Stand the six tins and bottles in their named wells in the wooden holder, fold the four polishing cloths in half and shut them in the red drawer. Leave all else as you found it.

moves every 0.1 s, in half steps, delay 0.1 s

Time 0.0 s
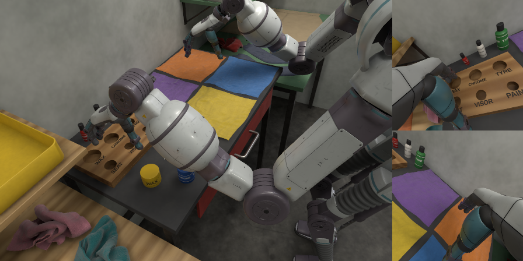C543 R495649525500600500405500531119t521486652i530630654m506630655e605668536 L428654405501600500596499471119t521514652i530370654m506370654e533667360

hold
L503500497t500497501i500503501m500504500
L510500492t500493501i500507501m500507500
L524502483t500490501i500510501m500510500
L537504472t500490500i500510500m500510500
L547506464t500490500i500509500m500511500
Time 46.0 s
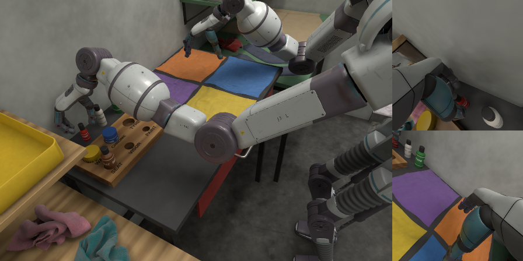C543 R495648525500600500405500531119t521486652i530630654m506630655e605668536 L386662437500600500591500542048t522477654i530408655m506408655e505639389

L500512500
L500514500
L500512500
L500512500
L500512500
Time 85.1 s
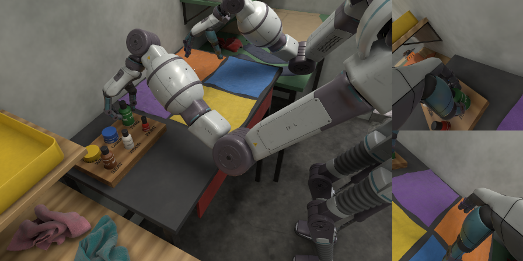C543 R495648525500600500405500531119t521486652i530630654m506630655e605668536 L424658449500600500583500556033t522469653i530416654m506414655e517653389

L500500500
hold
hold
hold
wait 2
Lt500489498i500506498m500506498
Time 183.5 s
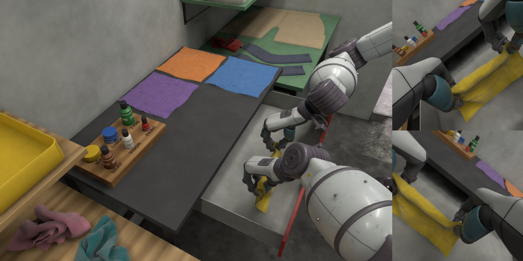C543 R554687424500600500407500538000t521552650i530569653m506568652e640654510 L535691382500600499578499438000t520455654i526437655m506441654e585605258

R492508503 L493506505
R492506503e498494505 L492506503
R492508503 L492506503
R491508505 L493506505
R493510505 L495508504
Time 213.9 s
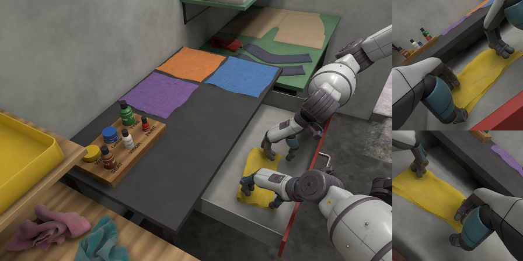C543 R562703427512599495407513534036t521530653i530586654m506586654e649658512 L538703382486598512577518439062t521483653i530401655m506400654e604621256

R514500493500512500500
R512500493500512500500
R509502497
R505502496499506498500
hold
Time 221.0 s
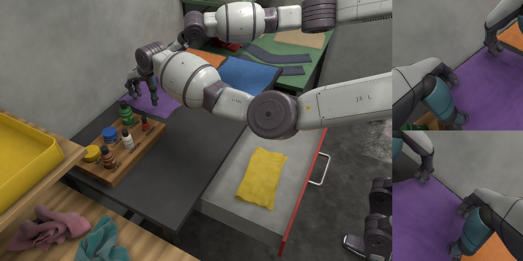C543 R459669520500600500407500537076t521509653i530606654m506606654e598607503 L436669479501600499578499438075t521490653i530394655m506394654e539618385

R493510505 L491508505
R492508503 L493506505
L496504501
R498500501
hold
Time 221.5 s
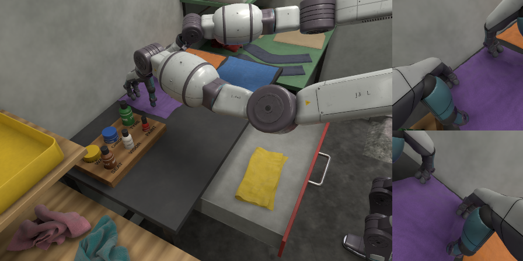C543 R458670520500600500407500537076t521509653i530606654m506606654e596606500 L435671480501600499578499438075t521490653i530394655m506394654e539617387

hold
hold
R500506500 L498508501
R500512500 L497514499
R500518500 L497518499
R500520500 L497520499
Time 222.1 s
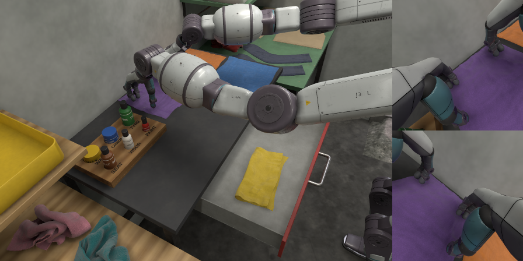C543 R458672520500600500407500537076t521509653i530606654m506606654e596606499 L435672480500600499578499438075t521490653i530394655m506394654e539617388

R500518500500502500500 L500520500500498500500
R501516502 L500518500
R503516501 L500512500
R503514501 L498514501i500499500
R501512502 L498512501
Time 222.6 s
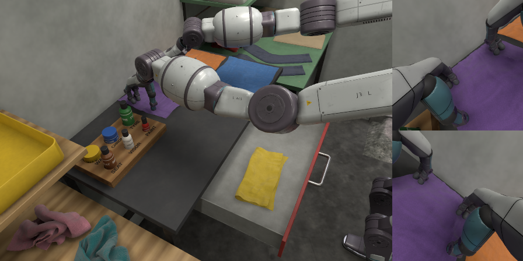C543 R458673520499600500407499538076t521510653i530606654m506606654e596607498 L435675480500600500579500438076t521490653i530394655m506394654e540618388

Rm499500501
hold
Rt501499500
R501512502 L498510501
hold
Lt501500500
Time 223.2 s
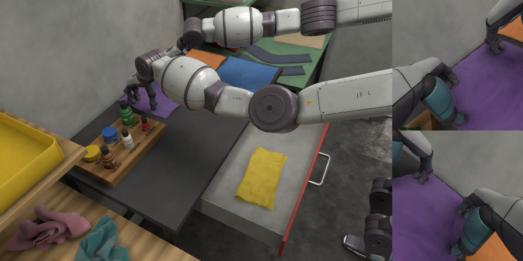C543 R458673520499600500407499538076t521510653i530606654m506606654e596607499 L434675480500600499579500438076t521490653i530394655m506394654e540617389

R501510502t501499501 Lm500500501
Rm499500501
hold
Lm501499501
hold
Rt501498500
hold
Ri500497500m500498500 Lt500498500m500501500
R501512502t501502499i500494500m500495500 Lt500494500i500504500m500505500
Rt500506499i500491500m500491500 Lt500491500i500507500m500509500
R501514502t500509499i500494500m500493500 Lt500487500i500510500m500512500
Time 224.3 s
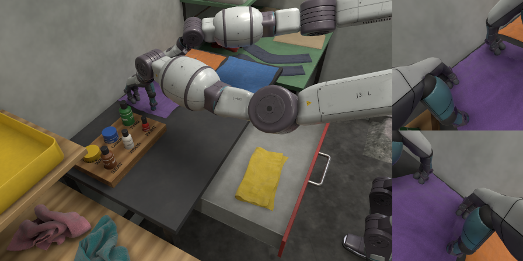C543 R458673520499600500407499538072t521511653i530601654m506606655e596607499 L434675480500600500579500439074t521490653i530396655m506395654e540618389

Rt500511500i500495500m500501500 L500512500t500498500i500499500m499500500
Rt500505500i500496500 Lt501490499i500505499m500503499
R501512502t500505500 Lt501481498i500511498m500506499
Ri500498500 Lt502475497i500516498m500509499
Rt500504500 Lt502476496i500514498m500509499
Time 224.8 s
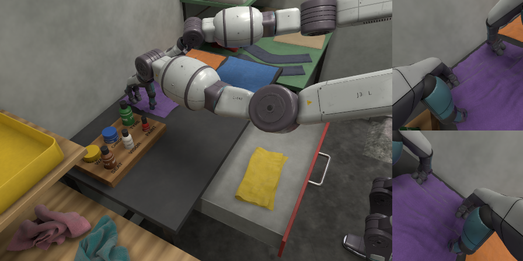C543 R458673520499600500407499538063t521516653i530595654m506605654e596607498 L435675480500600499579499438051t521477653i530407654m506403654e540617389

Rt500505500 Lt501483497i500510499m500509499
R499514503 L500512500t500496500i500506500m500507500
Lt499503502i500503501
R501512502 Lt499505502m500503501
L499514498t499505502
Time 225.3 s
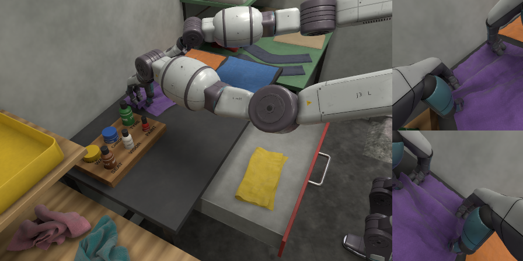C543 R458673520499600500407499538063t521517653i530594654m506605654e596607498 L434675480500600500579500439025t522460651i530415654m506414653e540618389

Rt500505500 L500516500i500502500
R499514503 Lt500503501m500502500
L499514498
Lt500504501
hold
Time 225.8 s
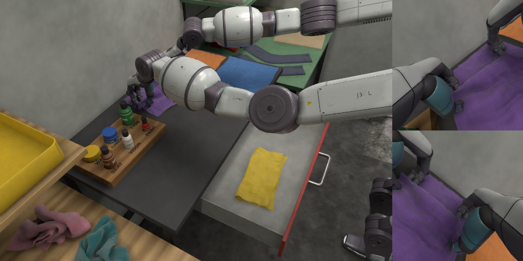C543 R458673520499600500407500538062t521517653i530594654m506605654e596607498 L434675480500600500579500438026t522463652i530416654m506416654e540618389

Lt499504501i500501500
R499512503i500497500m500498500
Rt501514498i500492499m500495499 Lt499505501m500500501
Rt502523496i500486498m500492499
Rt502525496i499485497m500492499
R498512501t501517497i499487498m500492500
R500512500t500505500i500492499 L501514497
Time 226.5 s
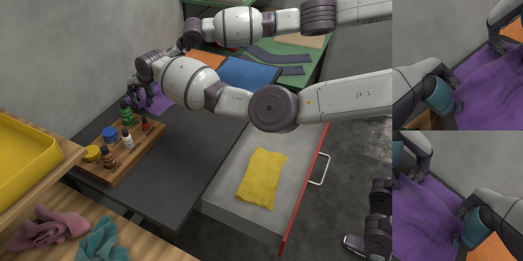C543 R458674521499600500407499538030t523540650i530582653m506598653e596607498 L434675480500600500579500439026t522463652i530417654m506417654e540618389

R502512499t499497502i500498501
Rt499494502m500494500
R503514501t499494502i500502501
Rt499494502 L501512497
Rt499494501i500502501m500495500
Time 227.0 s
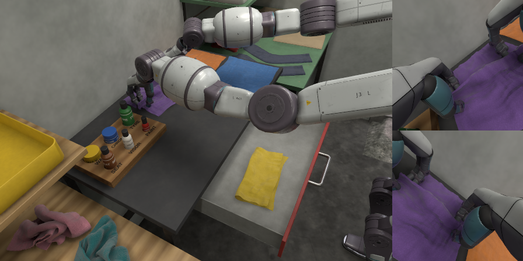C543 R458674521498600501407498538027t522540651i529578653m506596654e596607498 L434675480500600500579500439026t522464652i530416654m506417654e540618389

Rt499493501i500502501 L499514498
Rt499493502
Rt499494502i500503501
hold
hold
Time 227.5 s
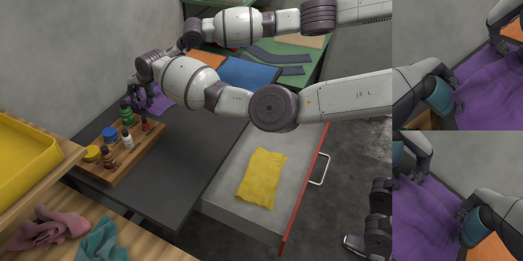C543 R458673521499600500407499538028t522538652i529578654m506593654e596607498 L434675480500600500579500438027t522464652i530416654m506417654e540617389

hold
Rt500499500i500499500m500497500 Lt500499500i500503500m500501500
Rt500507498i500494498m500494499 Lt500495499i500506499m500503499
Rt501515496i500488497m500491499 Lt501490498i500509498m500504499
R503514501t501516495i500488496m500491498 Lt501490498i500509498m500504499
Ri500493498m500491499
Rt500504499m500492499 Lt499499500i500507499
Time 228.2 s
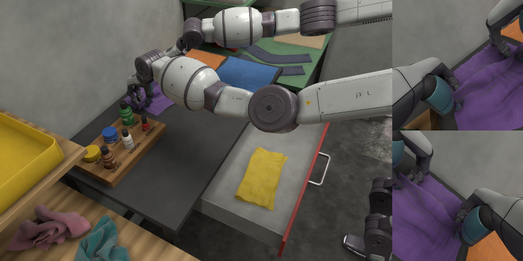C543 R458674521499600501407498538009t523550649i529569651m506589653e596607498 L434675480500600500579501438015t523455651i530419654m506421654e540618389

Rt500501500i500498500 Lt499503501i500505499
Rt500499501i500499501m499495500 Lt499505501i500504499
R503514501t500497501i500500501 Li500503500m500500501
Rt500495502i500502501 Lt500504501
Rt499494502i500503501m500497500 Lt500503501i500502500
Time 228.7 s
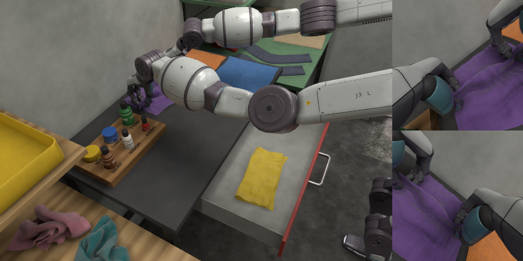C543 R458674521498600501407498538010t522548650i529569652m506587653e596607498 L434675480499600500579501439018t522459652i530419654m506421654e540618389

Rt499494502i500504501 Lt500503501
Rt499494502m500498501
Ri500503502
Rt499494501i500503501 Lt500502501i500502500
Rt500495501 Lm500499500
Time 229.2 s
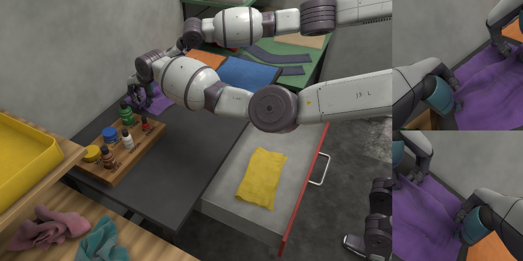C543 R458673520499600500407498538016t522543652i529572654m506587654e596607498 L434675480499600500579501438021t522461652i530419655m506421654e540618389

R503516501t500496501
L501516497m499500500
Rt500499501i500500501m500497500 Lt499500500i500504499m500501500
Rt501506499i500495499m500495499 L501514497t500493498i500508498m500504499
R503514501t501514496i500490497m500492498 Lt501485495i500514496m500506498
Rt502519493i500487495m500490497 L501512497t502480493i499517495m500507497
R503512501i500487495 Lt502486495m500505498
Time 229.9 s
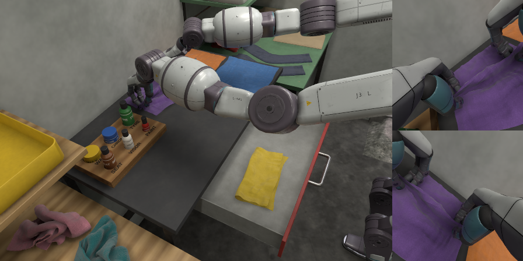C543 R458674521499600500407499538004t522551650i530570653m506580653e596607498 L434675480500600500579500439000t523447648i530428653m506426652e540618389

Rt501511496m500496499 Li500509497m500503499
Li500510497m500502500
Ri499488496 Lt501492498m500503500
R502510499t501511496i499487496m500499500 L499510498i499511497
Rt501512496 Lt501491497i500512496m500503499
Ri499486495m500498500 Lt501490496i500513496m500504499
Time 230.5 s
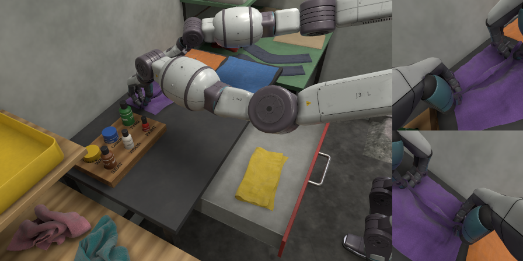C543 R458673521499600500408499538001t522551650i530570654m506576652e596607498 L434675480500600500579500438000t523447649i529428653m506429652e540618389

R502512499t502513496
Rt502513495i499485495m500498500 Lt501489496
hold
Rt502514495m500498500 Li499513495m501503499
Ri500484494 Lt501488496
R503512501m500498500
Rt502515495 Lm500504499
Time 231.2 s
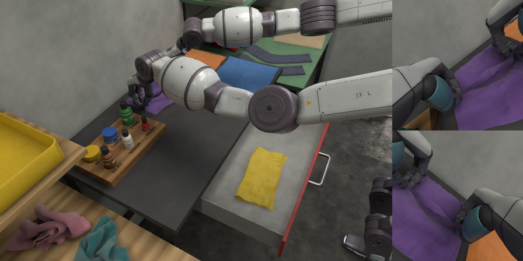C543 R458673521499600500408499538000t522552651i530570655m506573652e596607499 L434675480500600500579500438000t523446650i530428654m506431653e540618389

Rt502515494i499483494 Li499514495
Rt502516494m500498499 Lt501488495
hold
Ri500482493 Lt501487495i500515495m500504498
L499510498
R503510501 L499508498
R502504499 L501502497
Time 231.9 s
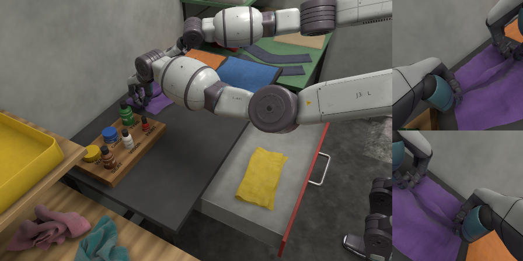C543 R458673521499600500408499538000t522551651i530569655m506572652e596607499 L434675480500600500579500438000t523447650i530428654m506431653e540618389

R502496499 L501494497
R502486499 L501484497
R502478499 L501474497m500504499
R502474499 L504472499
R504478499499500498500 L504476499t501486495
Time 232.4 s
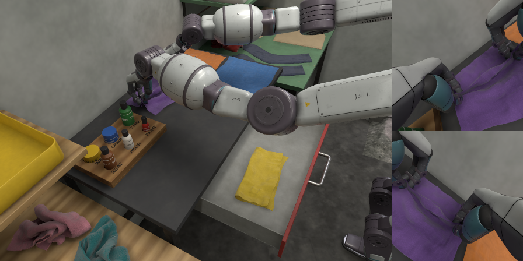C543 R458669520499600500408499538000t522551651i530569655m506572652e597606501 L435671480500600499579500438000t523447650i530429654m506432653e539617387

R501478497 L504478499499502498500i499515494
R499478498499498498500 L502478499t501485494m501504498
R499478498 L502478499
R502480499 L504480499i500516494
R502486499 L504484499
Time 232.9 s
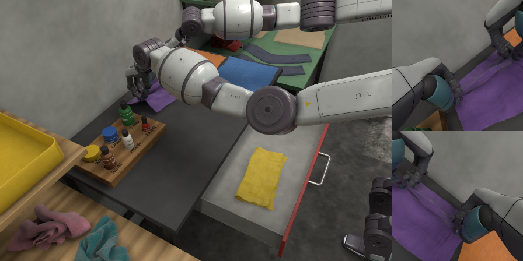C543 R458664520501600500407501537000t522551651i530569655m506572652e597605502 L435665479501600499578499438000t523447651i529428654m506432653e538616386

R500492500 L503490501
R500496500 L501496502
hold
R500502500
hold
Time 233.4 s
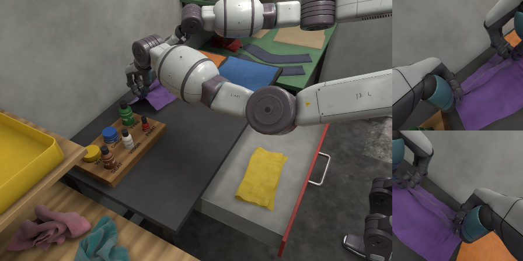C543 R458662520501600500407501537000t522551651i530569655m506572652e597604503 L436663479501600499578499438000t523447651i530429654m506432653e538616385

hold
R500498500 L500498500
R500496500 L500494500
R502490499 L502490499
R502488499 L501488497
R502482499 L501482497
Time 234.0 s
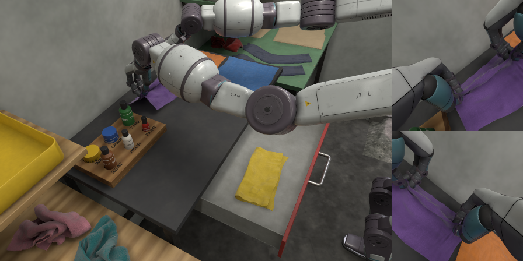C543 R458661520501600500407501537000t522551651i530569655m506572652e597604503 L436662479501600499578499438000t523447651i530429654m506432653e538615385

R502476499 L502476499
R502468499 L504468499501500502500
R504464499 L504462499
R505458496 L505458496
R508456493 L508454493502498499500
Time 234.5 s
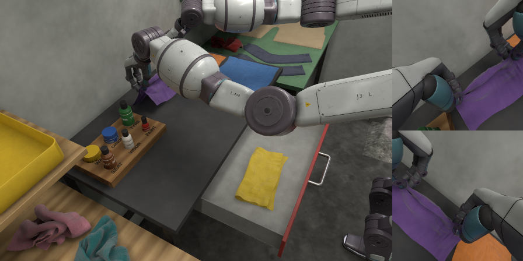C543 R459654520500600500407501537000t522551651i530569655m506572652e598602506 L436655479500600499578500438000t523447651i530429654m506432653e537614383

R517458489502500499500e515494531 L519460487
R528464483e527500539 L529464481
R538470476 L540472475
R544472474 L543472472e498516448
R547478470 L547480470
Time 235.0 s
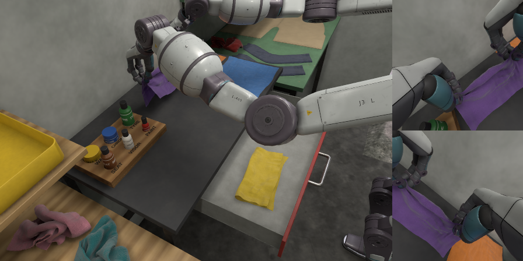C543 R464643516500600501407500538000t522551651i530569655m506572652e603602514 L442644476500600500579501439000t523447651i530429654m506432653e536616376

R547482470 L547480470
R546488469 L548486468
R547492466 L547492466
R547496464 L547498466
R547500464 L548500463
